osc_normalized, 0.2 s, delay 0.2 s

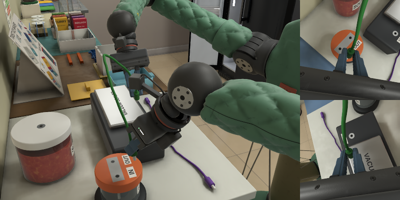R 617 -254 158, 14 56 -82, 92 -38 -10, 15. L 766 -28 166, 24 -55 -80, -96 -24 -12, 15. Camera 1015 383 539, -51 -72 -48, -82 58 -1

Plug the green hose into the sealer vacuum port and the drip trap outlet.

[0.054, 0.114, -0.035, 0.142, -0.094, 0.050, 1.00, 0.063, -0.096, -0.001, -0.146, 0.014, 0.076, 1.00]
